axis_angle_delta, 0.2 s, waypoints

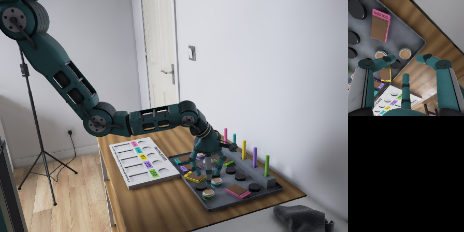R 559 -135 97, 0 -1 -100, -99 -11 0, 54, tips 0 -35 153, 30 17 153, -31 18 153. Base. Camera 170 -941 618, 31 89 -32, 94 -34 -6

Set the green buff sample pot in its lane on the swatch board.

position: 0.0 0.0 -4.2; gripper: 5.4; thumb: 0.0 0.0 0.0; index: 0.0 0.1 0.0; middle: 0.0 0.0 0.0
base: 0.1 0.0 0.0
